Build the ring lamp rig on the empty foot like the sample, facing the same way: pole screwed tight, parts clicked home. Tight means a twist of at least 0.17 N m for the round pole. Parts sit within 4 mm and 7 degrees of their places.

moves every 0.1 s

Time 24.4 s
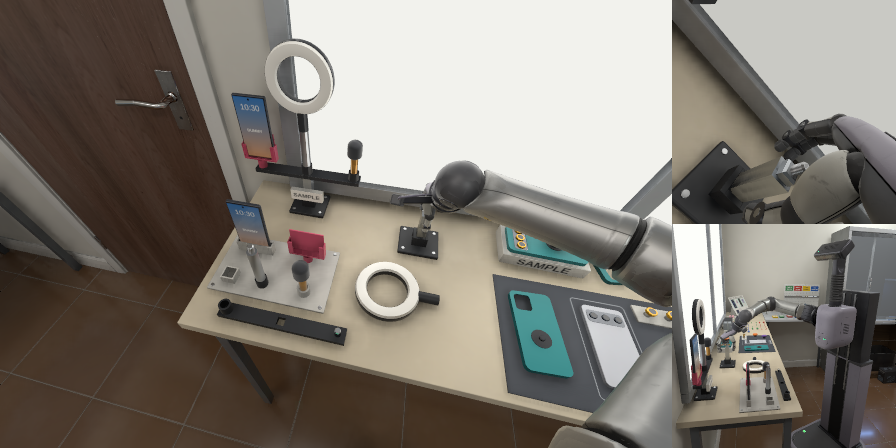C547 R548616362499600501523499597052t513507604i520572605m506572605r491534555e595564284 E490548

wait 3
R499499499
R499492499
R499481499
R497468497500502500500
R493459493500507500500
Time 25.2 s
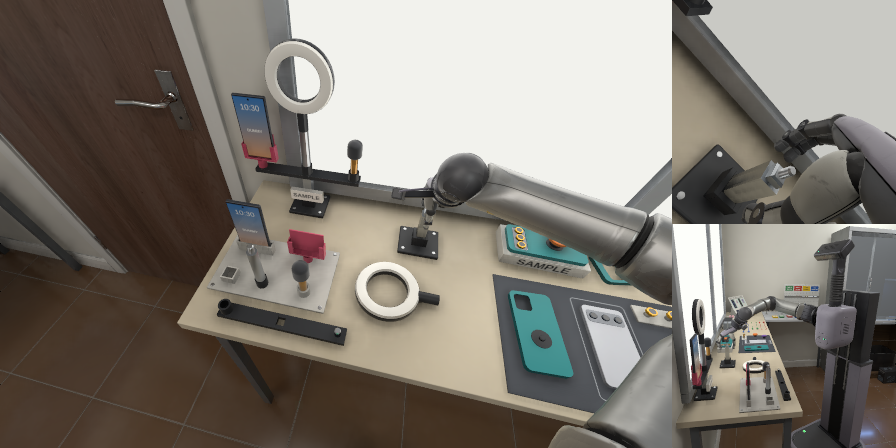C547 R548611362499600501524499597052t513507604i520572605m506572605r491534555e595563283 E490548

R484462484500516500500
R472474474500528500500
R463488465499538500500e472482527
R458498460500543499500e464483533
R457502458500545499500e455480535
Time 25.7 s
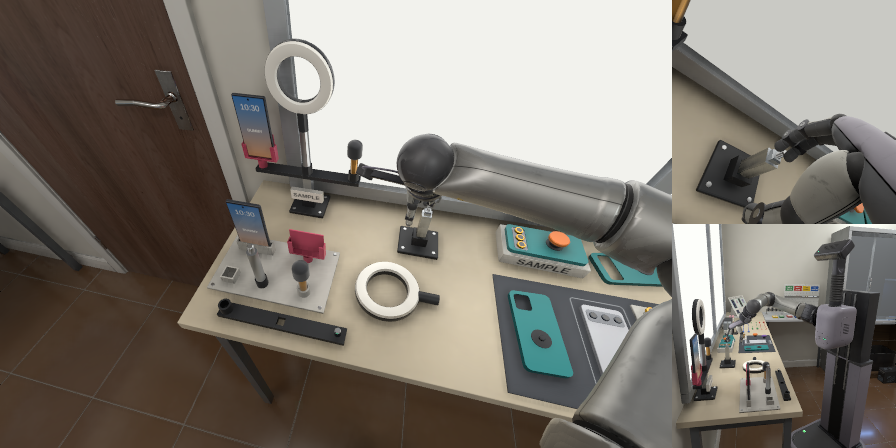C547 R537601351499600501560500580052t513507604i520572605m506572605r491534555e588555291 E490548

R457504458500546499500e449473532
R457504458499546499500e442465526
R457504460499546499500e439463520
R458503462499547499500e437464513
R459503465500547500500e438467507
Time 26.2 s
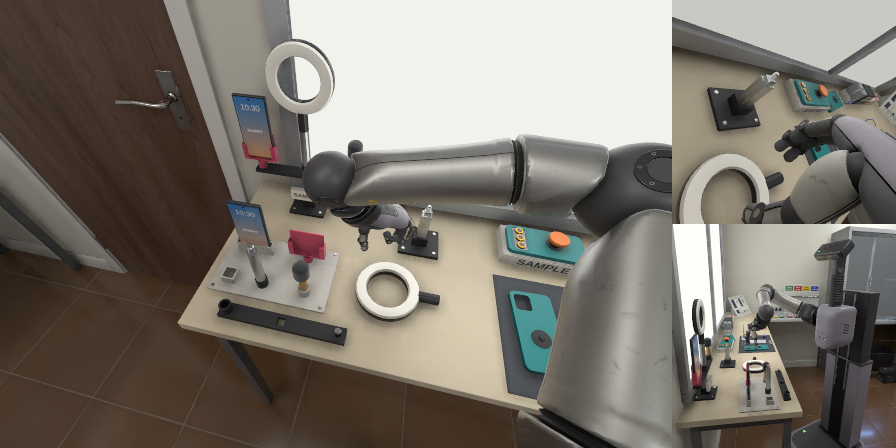C547 R519603334500600501597500525052t513507604i520572605m506572605r491534555e564542301 E490548

R460503468500547500500e440470501
R460503471500546500500e442474496
R461503475500546500500e448482495
R461503478500547500500e459494499
R462503481500547501500e471505504
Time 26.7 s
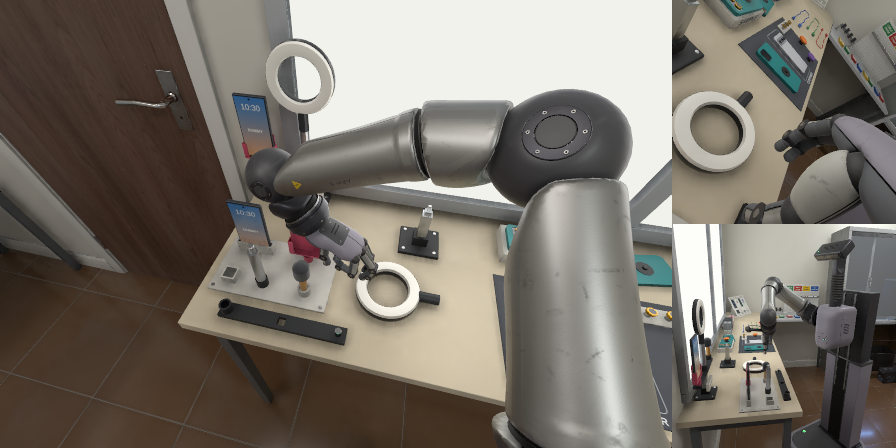C547 R503604323501600501591499458052t513507604i520572605m506572605r491534555e541532301 E490548

R463504483499546501500e481512508
R464504486499545501500
R465504489499545501500
R466506491500545500500e498518510
R467508492500544500500e507525514
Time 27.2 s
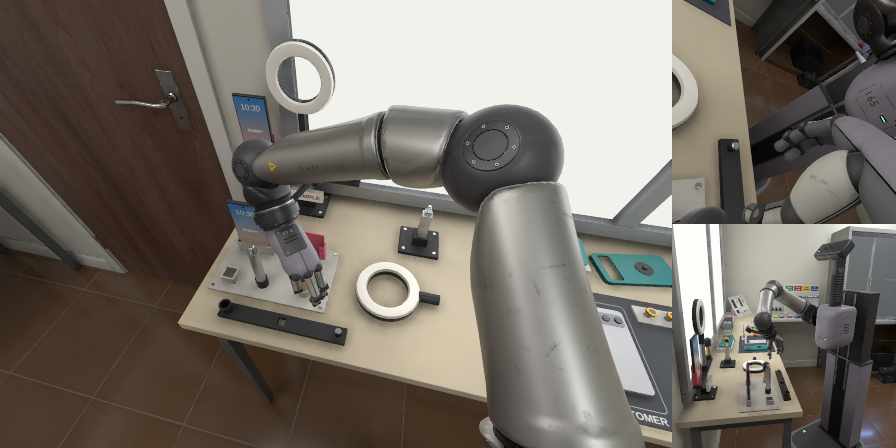C547 R488606317500600500545500411052t513507604i520572605m506572605r491534555e534537304 E490548

R469512492500542500500e513531516
R471517493500540500500e515535516
R474524494500536500500e514536514
R477532495500530501500e511535512
R483536496500523501500e508533510
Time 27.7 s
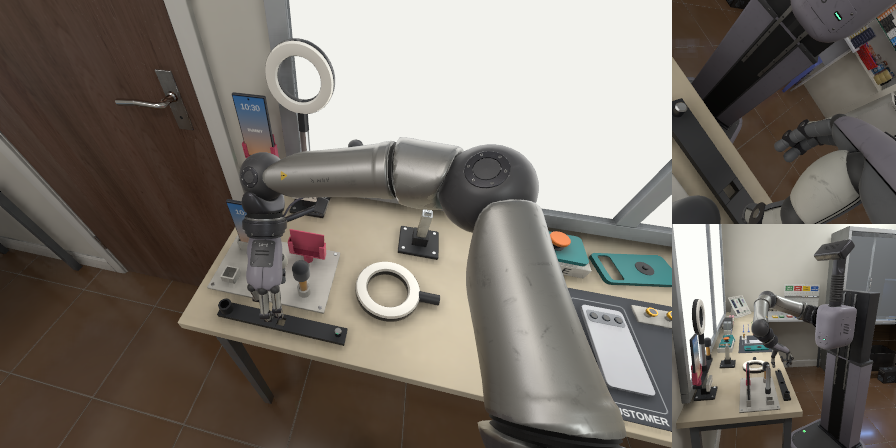C547 R476615314500600500491500400052t513507604i520572605m506572605r491534555e539551310 E490548

R489535497500514501500e505527507
R494528497500508500500e501521505
R497516498e500511502
hold
hold
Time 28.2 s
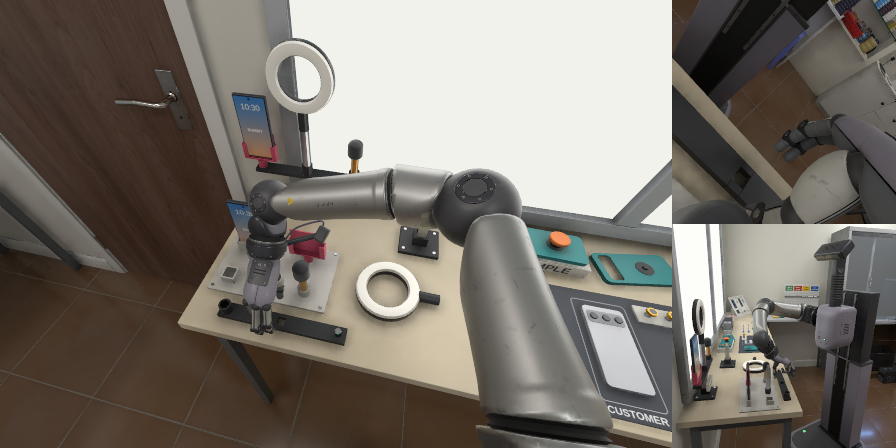C547 R473625314500600500477500403052t513507604i520572605m506572605r491534555e540559312 E490548

hold
R500509499t500505500i500496500m500496500
R500518499501499500500t500506500i500495500m500495500
R500525499i500495500
R500525499t500505500i500495500m500495500
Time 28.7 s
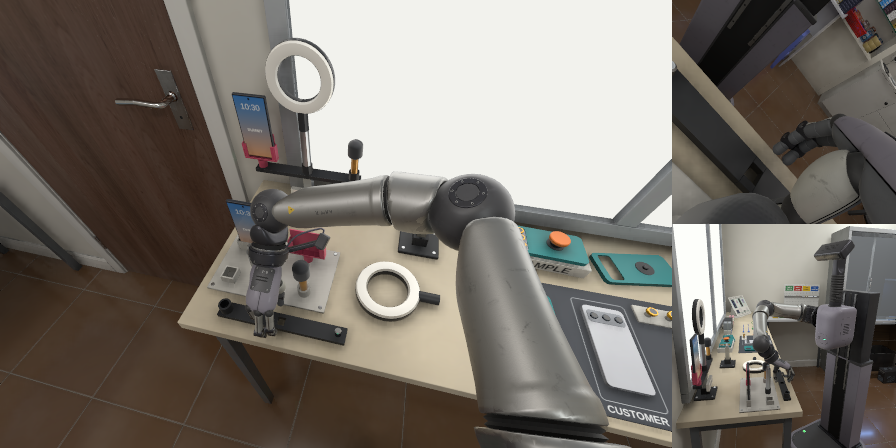C547 R473631314500600500478500402042t513512604i520567605m506567605r491534555e539561313 E490548

R500518499t500504500i500495500m500495500
Rt500504500i500495500m500495500
Rt500504500i500495500m500495500
Rt500504500i500495500m500496500
Rt500504500i500495500m500496500
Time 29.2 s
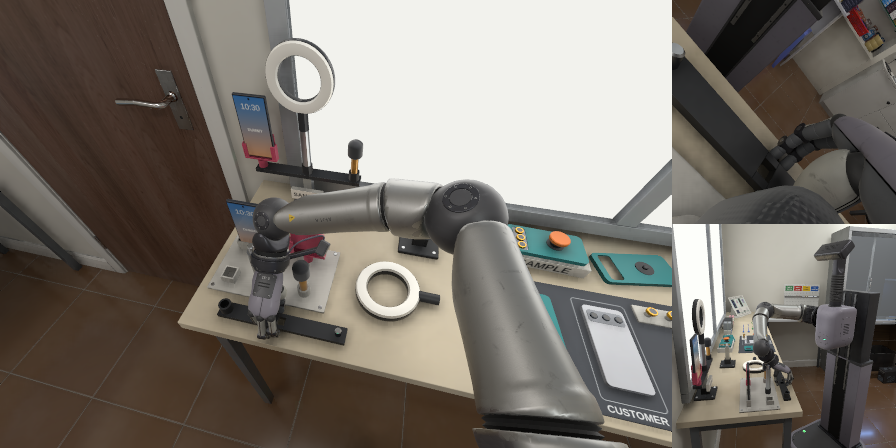C547 R473635314500600500478500402030t513518604i520560605m505560605r491534555e539564313 E490548

Rt500504500i500495500m500496500
Rt500499500i500494500m500495500
Rt500504499i499497499m500498499
Rt501514497i499494498m500496498r500500498
Rt502524493i498492497m499493497
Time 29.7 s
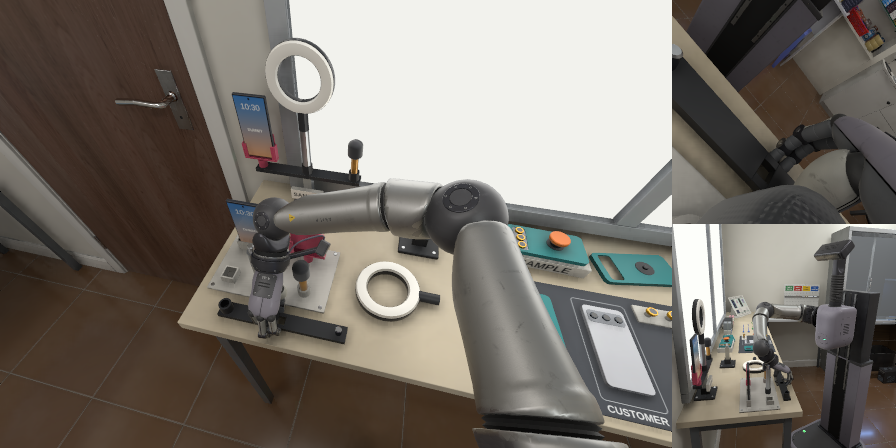C547 R473635314500600500478500402026t513519604i520557605m506558605r491534554e539564313 E490548

Rt502524493i499490497m499491497r500500497
Ri499489497m499490496
R499494499i499488497r500500498
R500483499r500500498
R500471499500499500500r500500498
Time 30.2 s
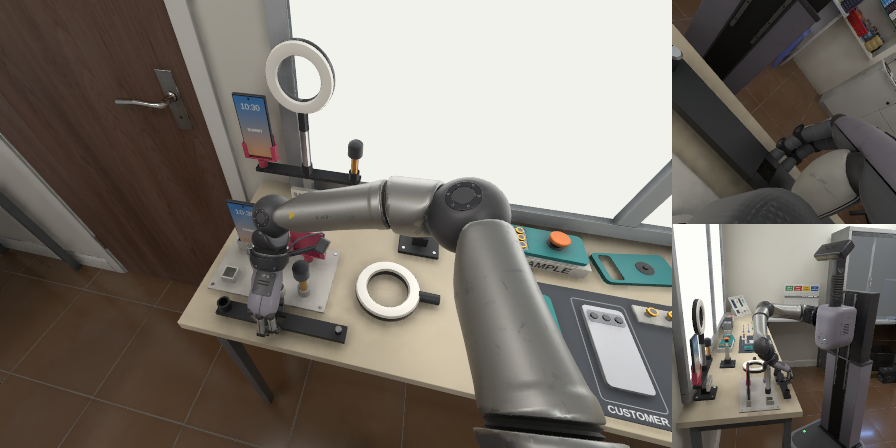C547 R473632314500600501478501402025t512520604i520557605m505557605r491534551e539563313 E490548

R502462500500498500500
R505457500500494500500i498489497m500490497r500501498
R509454501500488500500
R513456502500482500500
R517462503500478500500r500501498
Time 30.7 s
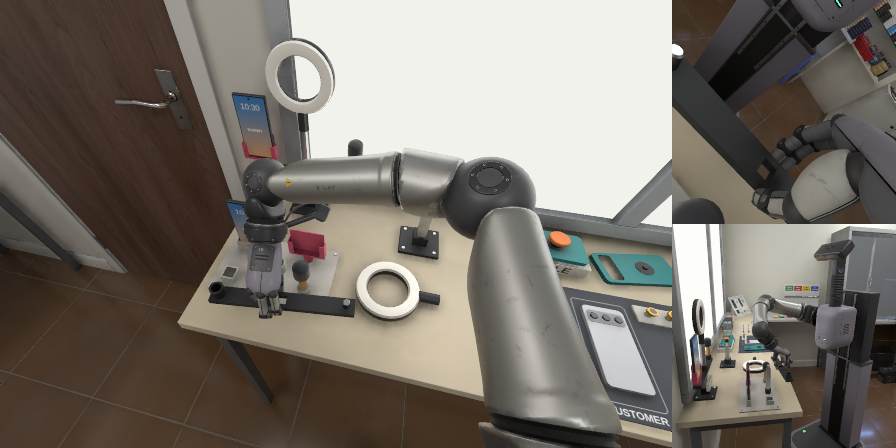C547 R476614314500600501493501400025t512520604i520557605m505557605r491535549e541555311 E490548

R519470503500474500500
R521477504500472500500
R522482504500470500500
R523487504500469499500
R524490504500468499500
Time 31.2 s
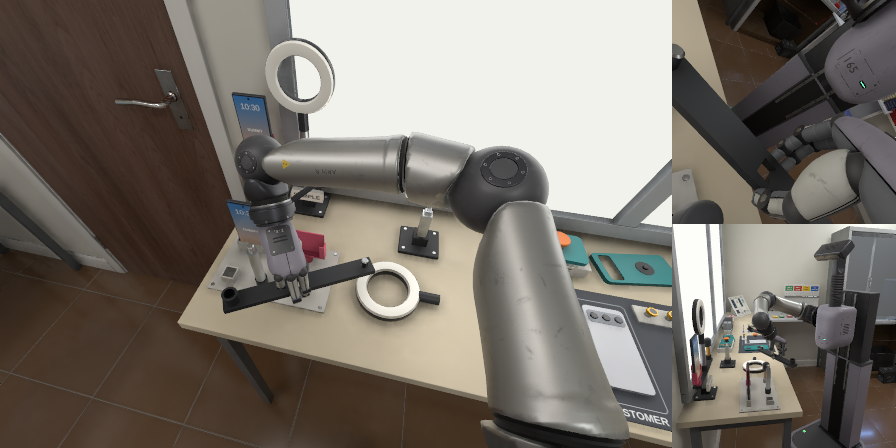C547 R486605316499600500535501406025t512520604i520557605m505557605r491536547e542550310 E490548

R525493504500468499500
R525495505500467500500e505487495
R526496506500467500500e505479492
R526496507500467500500e504474489
R527496508500467499500e505472487
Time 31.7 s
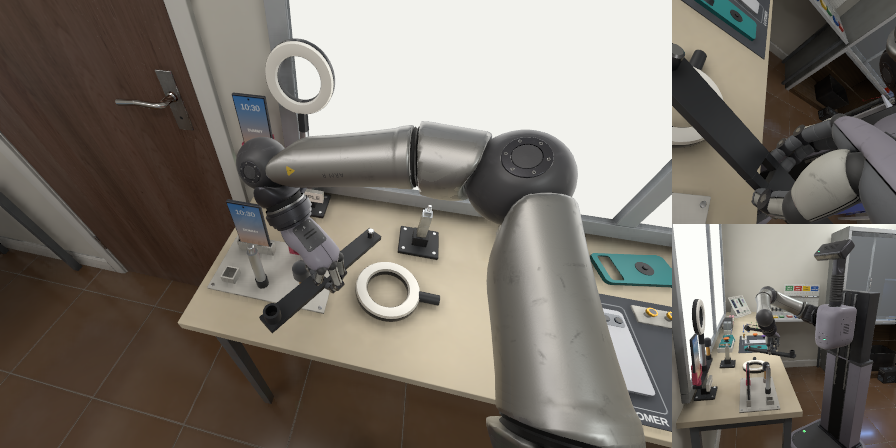C547 R497604319499600500575501434025t512520604i520557605m505557605r491536547e544545308 E490548

R527497510500466499500e506473486
R527497512500466500500e507472484
R527497514500466500500e509472482
R528496515500466500500e512475482
R529496517501466500500e518482485
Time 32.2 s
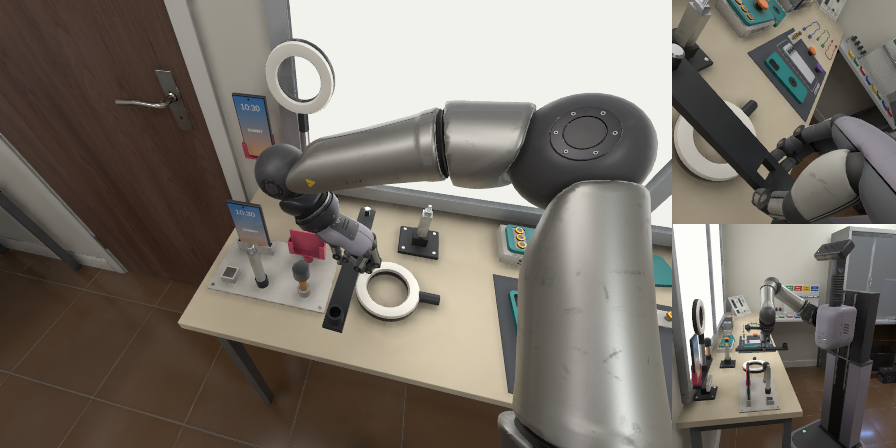C547 R509603325499600500597501478025t512520604i520557605m505557605r491536547e547533301 E490548

R529496518500466500500
R529496520500466500500
R529497521500466500500
R530497523501467500500
R530497525501467500500
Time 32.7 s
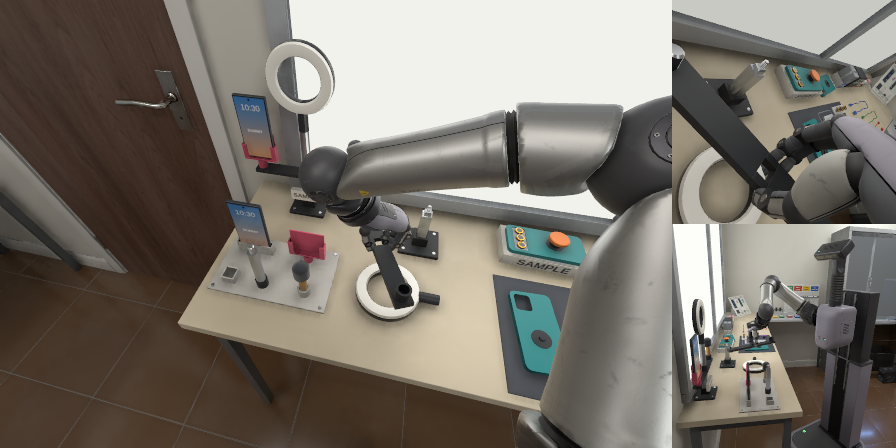C547 R522602335499600499596501527025t512520604i520557605m505557605r491536547e560531296 E490548

R530496526501466499500
R531496528500466499500
R531496529500466499500
R531496529500467500500
R531497529501466500500
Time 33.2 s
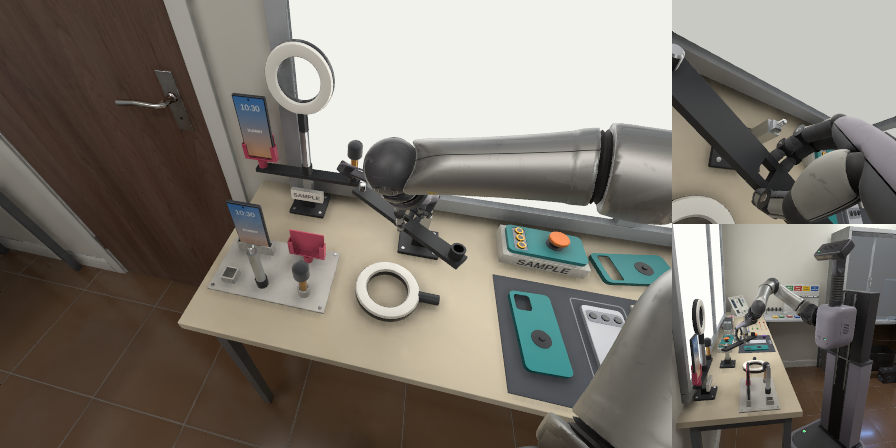C547 R535601347499600499572502569025t512520604i520557605m505557605r491536547e576535289 E490548

R531497529501466500500
R531497529501467500500
R530498529501468500500
R527503526501471499500
R522509520501476499500
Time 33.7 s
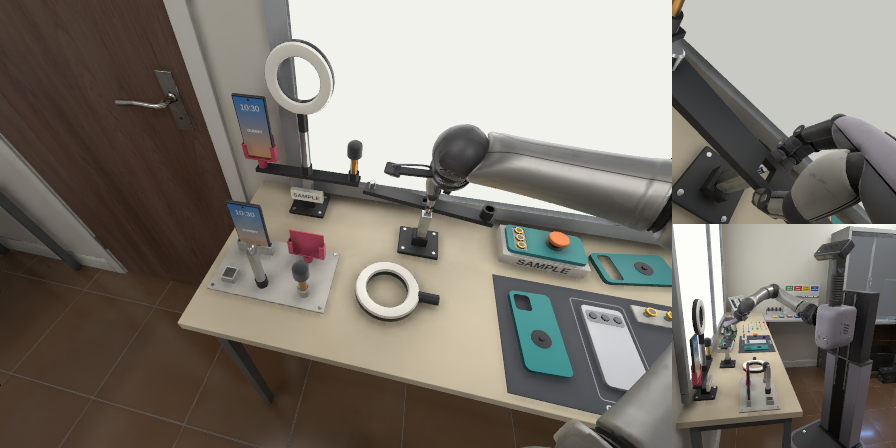C547 R548601359499600499533501594025t512520604i520557605m505557605r491536547e590544282 E490548

R514511513500484499500
R507508507
R502503503500497500500
R500500500
hold
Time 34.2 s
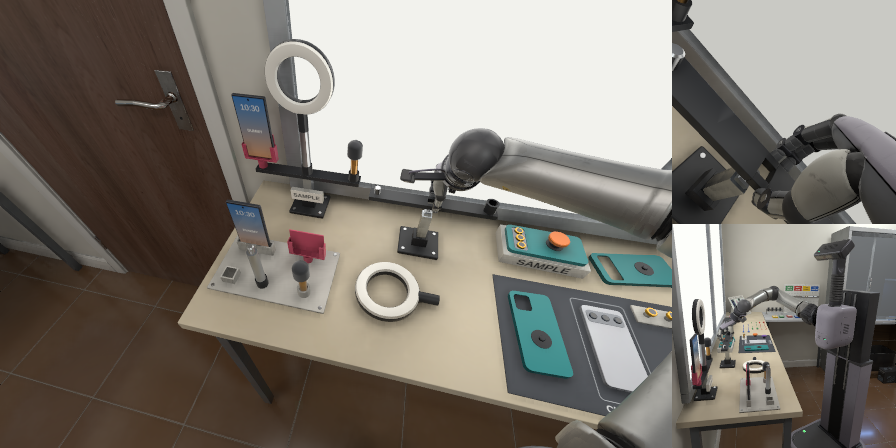C547 R551604362500600499523501597025t512520604i520557605m505557605r491536547e593547281 E490548

hold
R498499499501499500500
R498499499502499500500
R498500499502498500500
R498502499
R499503499
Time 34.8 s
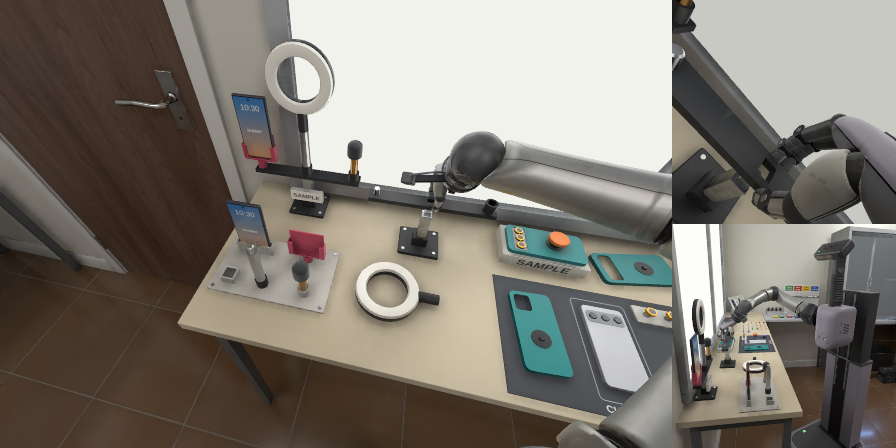C547 R550604362499600501521499598025t512520604i520557605m505557605r491536547e593548280 E490548

R499504499
R499505499
R499505499
R499506499
R499506499
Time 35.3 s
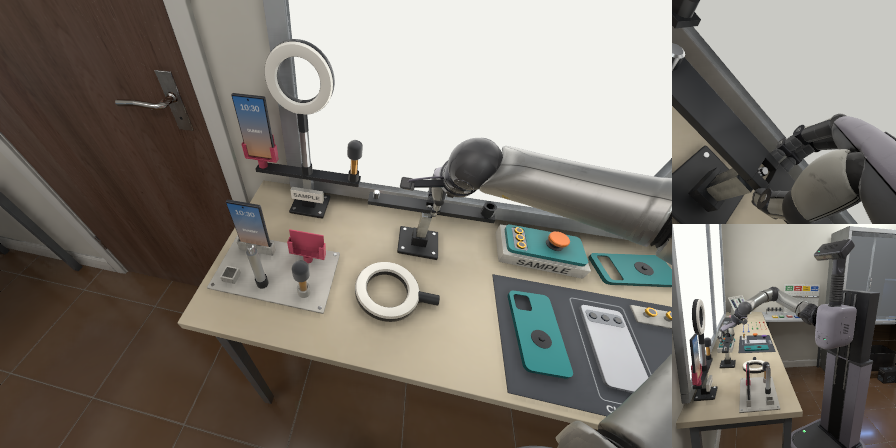C547 R550606362500600501521499598025t512520604i520557605m505557605r491536547e593549281 E490548

R499507500
R499506500
R499506500
R499505499
R499505499
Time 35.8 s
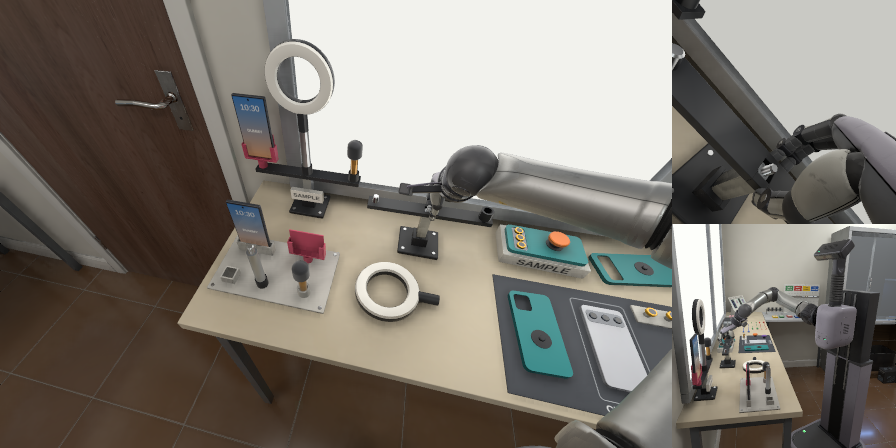C547 R550609362500600501521499598025t512520604i520557605m505557605r491536547e593549281 E490548

R499504499
R499504499
R499505499
R499499500
hold
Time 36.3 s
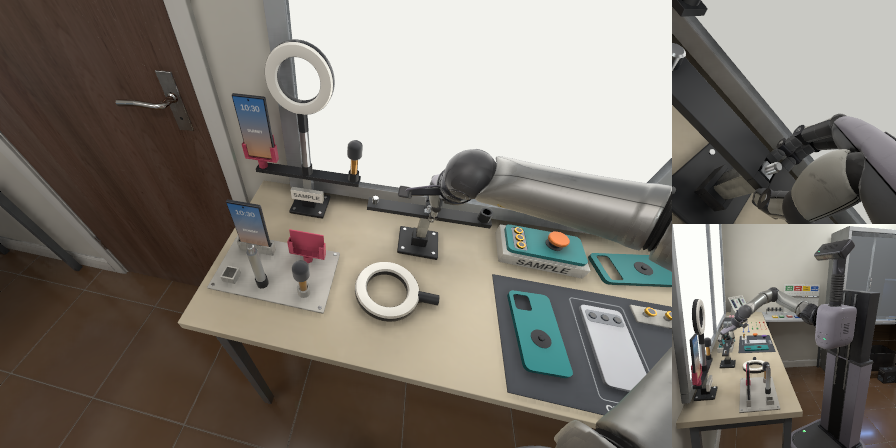C547 R550610362499600501521499598025t512520604i520557605m505557605r491536547e593550282 E490548

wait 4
R499500499t501520494i499490497r500501500
Rt501509498i500496499m500496499
R499499499t500499500i500501500m500501500r500499500
Rt500498500i500502500m500502500r500499500
Rt500497500i500503500m500503500
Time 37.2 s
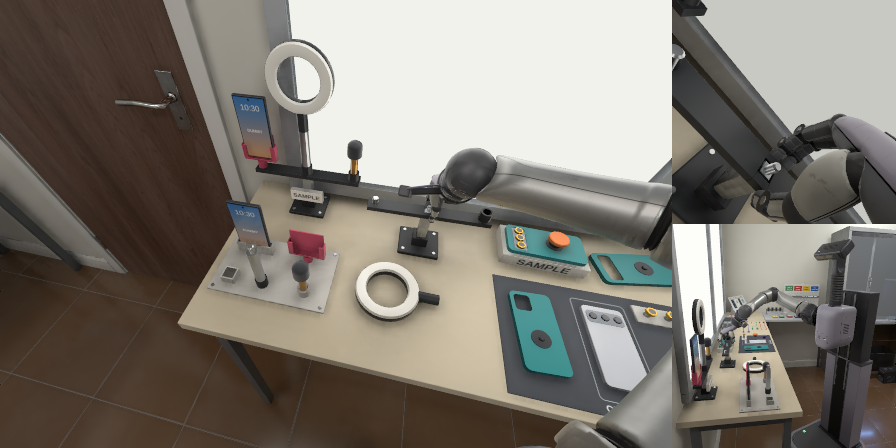C547 R550610362499600501521499598029t512518604i520560605m505560605r491535547e593549281 E490548

Rt500496500i500503500m500504500
Rt500492500i500508500m500508500r500499503
Rt500494500r500499504
Ri500505500r500500505
Rr500499505
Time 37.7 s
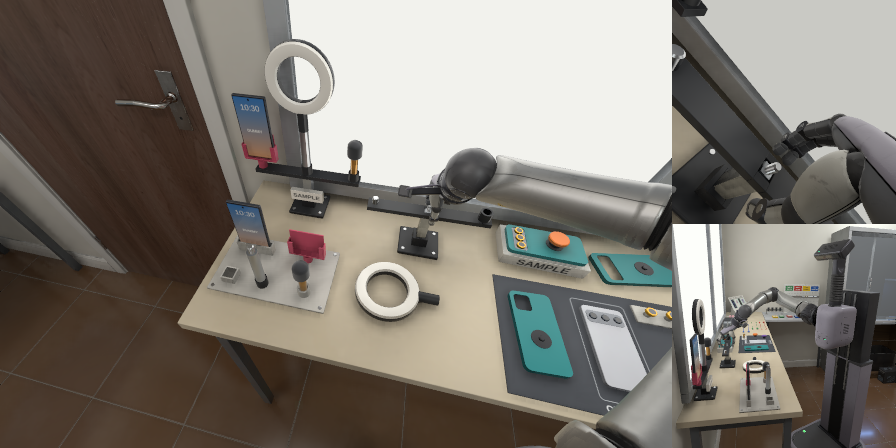C547 R550610362499600501521499598044t512511604i520567605m505568605r491535552e593549281 E490548

hold
Rr500499503
hold
R499490499
R499479499
R489470496
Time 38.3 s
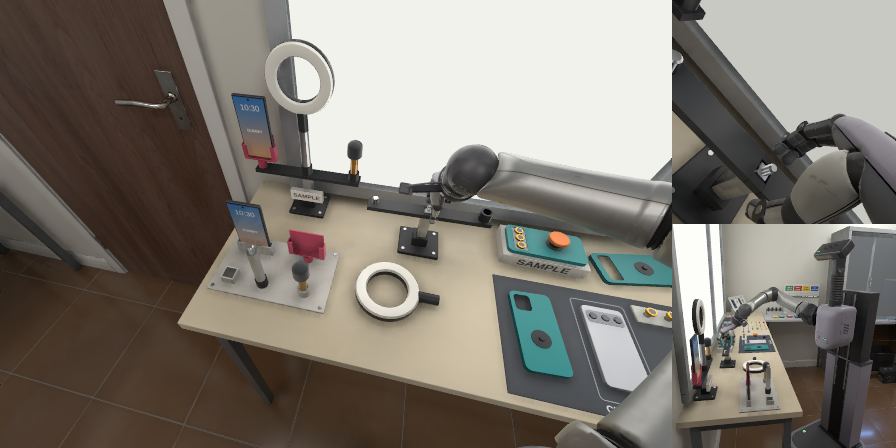C547 R550607362499600501521499598045t512511604i520568605m505568605r491533555e593549281 E490548

R474469492
R456476487
R444485483
R438493481500501499500
R436497480
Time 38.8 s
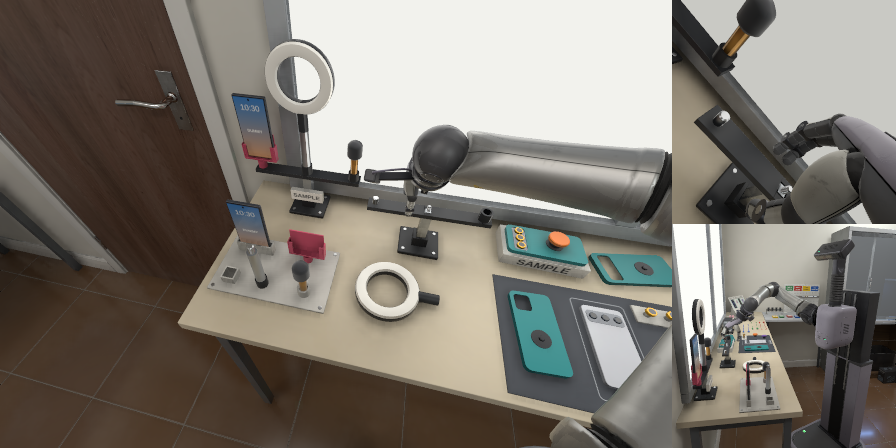C547 R533599357500600501521499598045t512511604i520568605m505568605r491533555e585540285 E490548

R435498479
R435498479
R435498479e455485520
R435498480
R435498480
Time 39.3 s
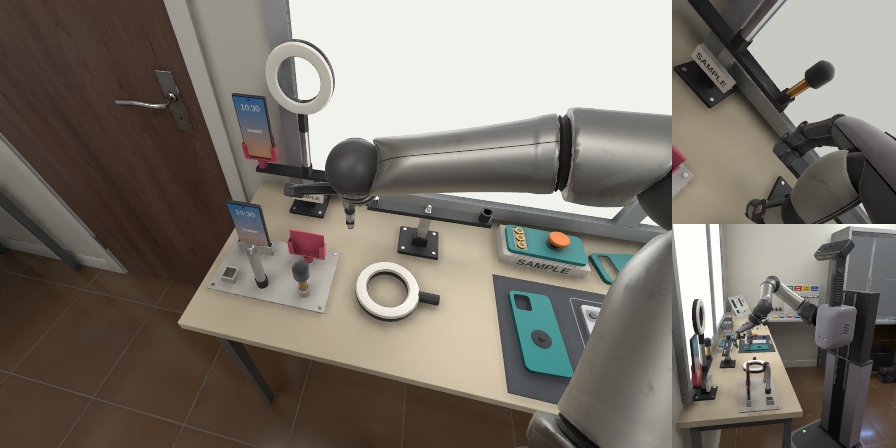C547 R506598348501600501522499598045t512511604i520568605m505568605r491533555e566532293 E490548

R435497480
R435497479499500500500
R435498479
R436499479
R437499480
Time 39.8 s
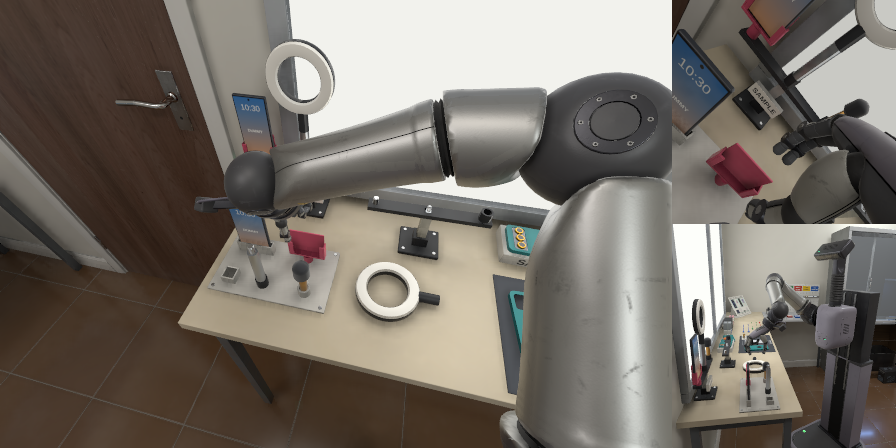C547 R479597340501600500522500598045t512511604i520568605m505568605r491533555e543528298 E490548

R446504482
R459511486
R476512491
R489508496
hold
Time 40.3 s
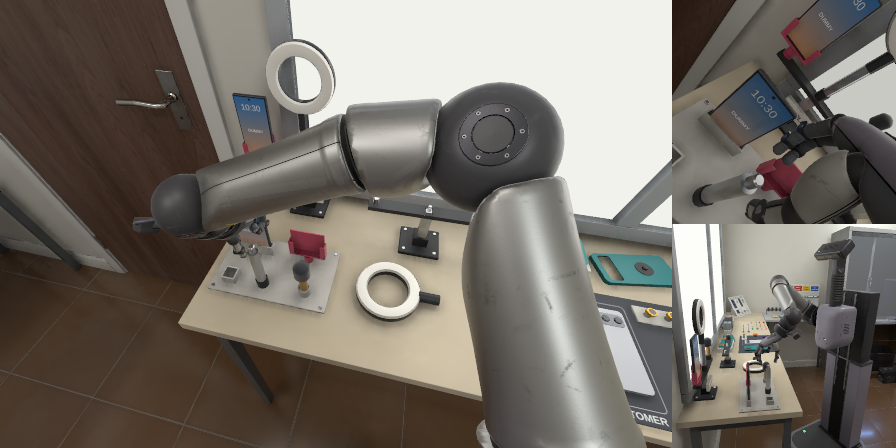C547 R463600335501600500522500598045t512511604i520568605m505568605r491533555e528530298 E490548

hold
R500499500500501500500
hold
hold
R500507499t500505500i500495500m500495500
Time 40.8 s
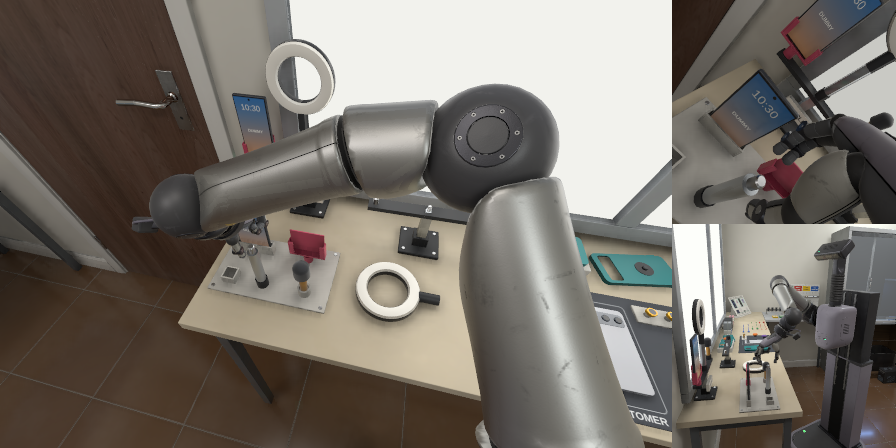C547 R463600335500600500523500597044t512511604i520567605m505568605r491533555e528530298 E490548

R500514499500500501500
R500521499t500505500i500495500m500495500
R500523499t500504500i500495500m500495500
R500523499t500504500i500495500m500495500
R500521499t500504500i500494500m500495500
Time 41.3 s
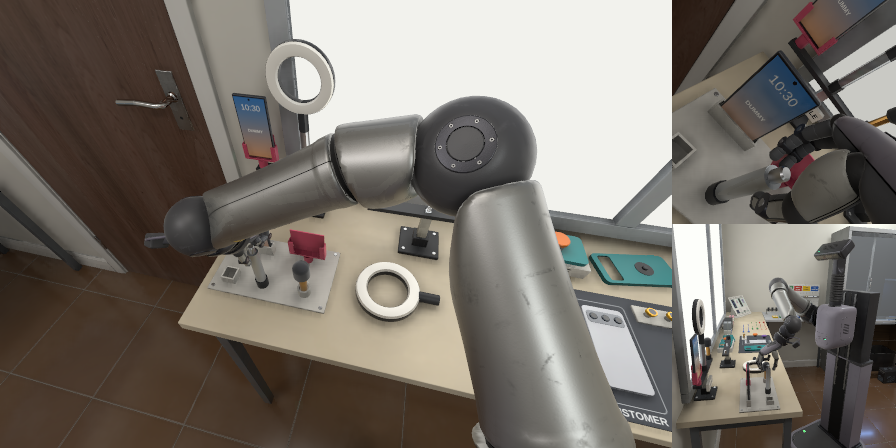C547 R463609335500600500523500597029t512518604i520559605m505559605r491533555e526533300 E490548

R500514500t500504500i500494500m500495500
Rt500504500i500494500m500495500
Rt500504500i500494500m500495500
R500499499t500504500i500494500m500495500
Rt500504500i500494500m500495500
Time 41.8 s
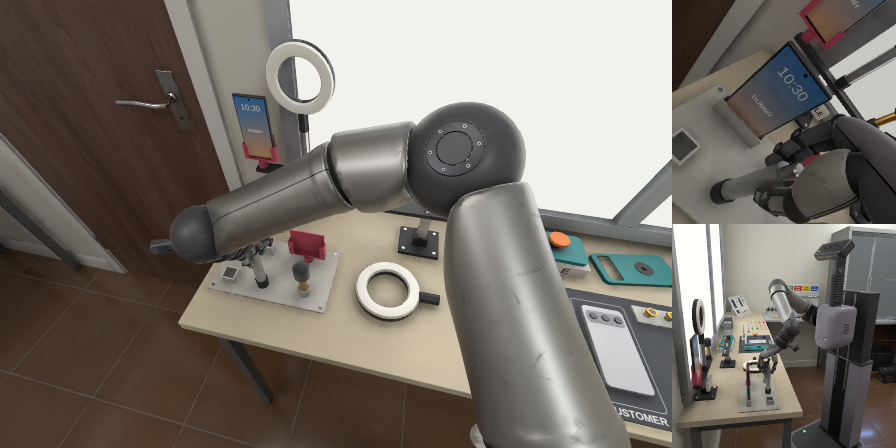C547 R463612335500600500523500597017t512523605i520551606m505552605r491533555e525535301 E490548

R500499499t500499500i500499500m500495500
Rt500499500m500495500
Rt501507499i499496499m500498499
Rt501514497i499493498m500498498r500500498
Rt501512497i499494498m500499498
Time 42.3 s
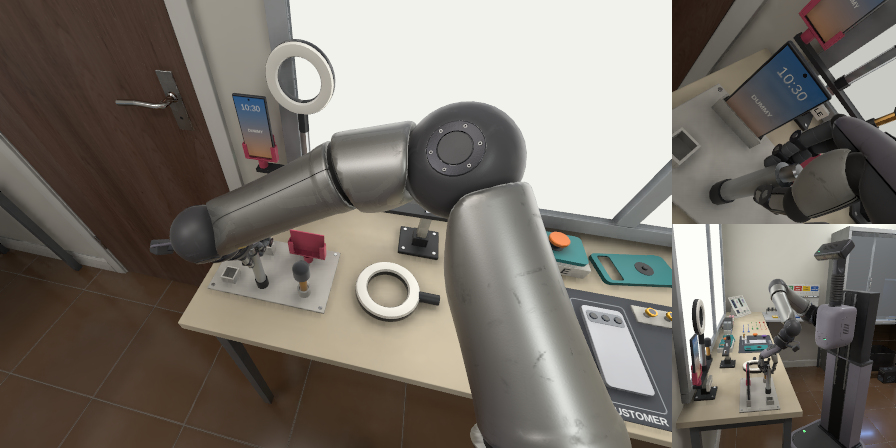C547 R463612335500600500523500597014t512524605i520549606m505550605r491533554e525535301 E490548

Ri499494498m500497498r500500497
Rt501510497m500495498
R500493499i499493498r500500498
R500482499t502511497r500500498
R502470500m499495498r500500498
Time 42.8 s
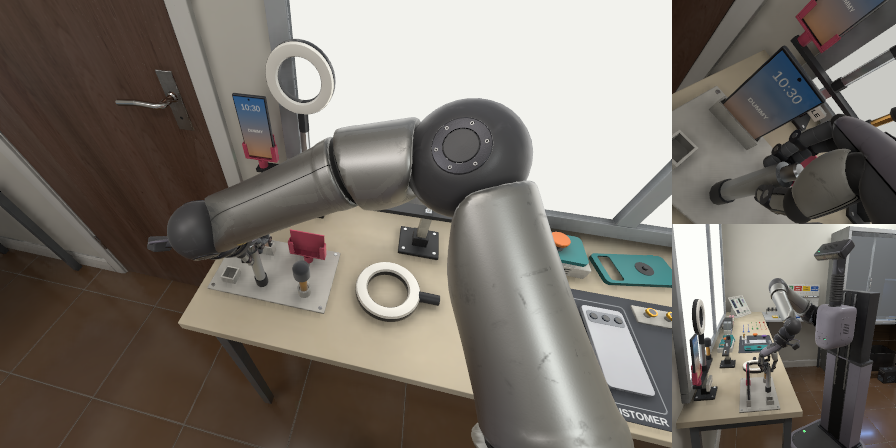C547 R463609335500600500523500597013t512524604i521549606m506550605r491533551e526534300 E490548

R506462501t502512497r500500498
R515460504r500501498
R524461507t502513496i498492497m500494497r500501498
R534465511t502514496
R542470513r500501498
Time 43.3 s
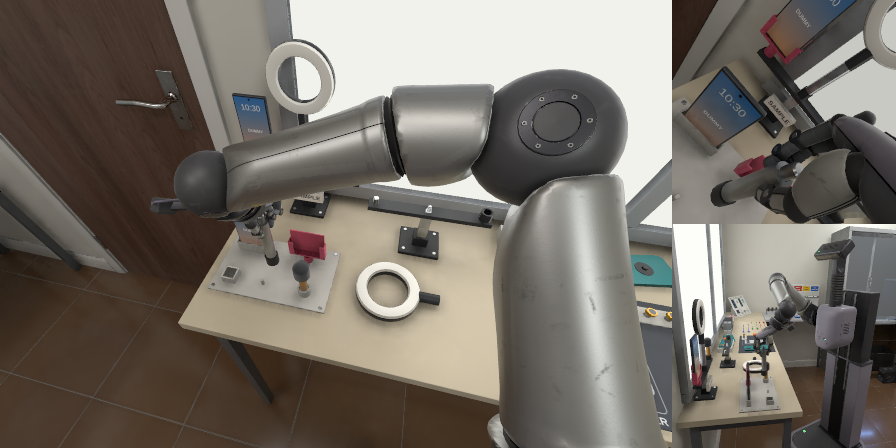C547 R472593338499600500523500597013t512524604i521549606m506550605r491534548e536528297 E490548

R549475515
R554479517r500501499
R557483518
R560486518
R562488519
